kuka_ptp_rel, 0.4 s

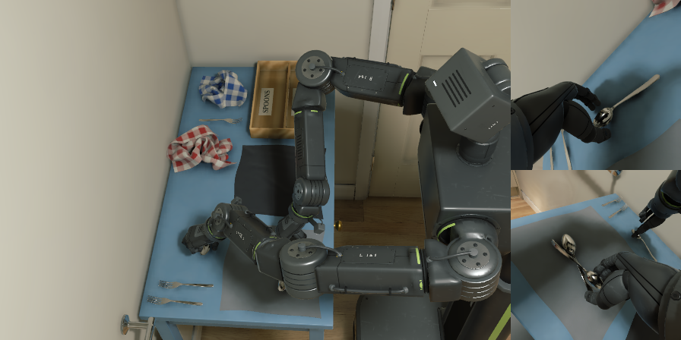R joints 88 26 -121 116 -132 55 -82, 409 -22 805, -28 8 -96, 94 21 -26, 21, tips 13 25 104, 20 60 105, 6 56 105, -9 35 49, -18 33 45. L joints 82 1 -116 54 60 -44 71, 653 -23 802, 0 1 -100, -99 11 0, 42, tips 12 -12 105, 20 -67 106, 5 -67 105, -8 -34 56, -18 -33 50. Torso joints 702. Base. Camera 350 739 2154, 11 -60 -79, -99 -8 -8

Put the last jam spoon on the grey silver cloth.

R: PTP_REL {A1 0.16, A2 0.13, A3 0.04, A4 0.17, A5 0.14, A6 0.05, A7 -0.07}
R: GRIP(37.4)
R: SET_thumb({thumb_x 0.1, thumb_y -8.8, thumb_z 0.2})
R: SET_index({index_x 0.0, index_y 6.8, index_z 0.3})
R: SET_middle({middle_x 0.3, middle_y 8.0, middle_z 0.1})
R: SET_ring({ring_x 0.2, ring_y 0.4, ring_z 2.7})
R: SET_little({little_x -0.3, little_y -0.7, little_z 1.4})
L: PTP_REL {A1 -0.78, A2 -0.26, A3 -0.07, A4 -0.71, A5 -0.53, A6 0.42, A7 0.15}
